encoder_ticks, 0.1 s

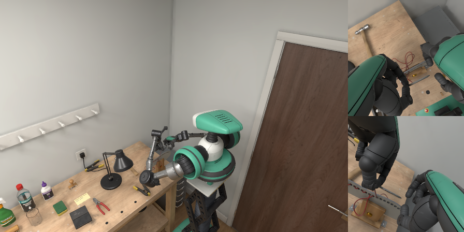R joints 41 35 -61 130 14 -88 72, 407 -15 252, 16 18 -97, 99 3 17, 7, tips 17 31 106, 18 62 108, 7 43 74, -10 40 65, -21 40 59. L joints 43 30 -42 113 54 -102 61, 400 51 260, -43 -24 -87, -90 5 43, 0, tips 17 -38 106, 19 -51 108, 6 -45 63, -10 -43 56, -22 -42 52. Torso joints 456. Base. Camera -566 968 1406, 58 -62 -52, -72 -70 3
2516,2448,1356,3532,2212,1047,2870,7,17,31,106,18,62,108,7,43,74,-10,40,65,-21,40,59,2540,2391,1569,3333,2663,890,2739,0,17,-38,106,19,-51,108,6,-45,63,-10,-43,56,-22,-42,52,456,0,0,2048

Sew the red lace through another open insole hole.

2523,2505,1392,3521,2309,1137,2782,7,17,31,106,18,62,108,7,43,74,-10,40,66,-21,39,60,2542,2389,1641,3350,2737,886,2753,0,20,-46,102,21,-43,103,6,-45,64,-10,-43,56,-22,-42,52,456,0,0,2048
